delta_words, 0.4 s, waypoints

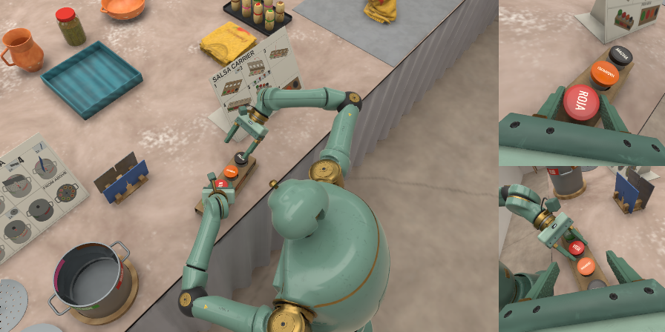R -42 1189 825, -56 64 -52, -68 0 73, 85. L -102 1316 742, 1 64 77, 100 0 -1, 60. Base. Camera 1374, 0 85 53, 100 0 0

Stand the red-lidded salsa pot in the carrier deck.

R right 0 tipaway 0 L up 30 near 10 open 4 B500500500
